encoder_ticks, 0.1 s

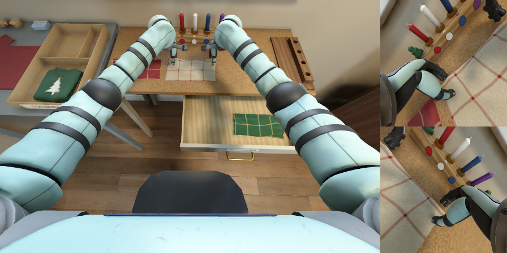R joints 73 20 -34 52 52 -78 52, 718 -106 782, -5 0 -100, 100 6 -5, 37, tips 12 15 105, 18 64 105, 3 64 105. L joints 75 16 -35 48 50 -77 55, 718 78 781, -5 0 -100, -100 4 5, 35, tips 13 -15 104, 18 -63 105, 3 -63 106. Torso joints 169. Base. Head 0 55. Camera 177 0 1257, 37 0 -93, 0 -100 0
2874,2275,1666,2637,2634,1160,2645,37,12,15,105,18,64,105,3,64,105,2904,2233,1649,2588,2611,1168,2677,35,13,-15,104,18,-63,105,3,-63,106,169,0,0,2048,2049,2674

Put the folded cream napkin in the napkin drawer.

2872,2271,1663,2628,2629,1172,2639,37,12,15,105,18,64,105,3,64,105,2902,2230,1646,2581,2605,1180,2674,35,13,-15,105,18,-63,105,3,-64,106,169,0,0,2048,2049,2674
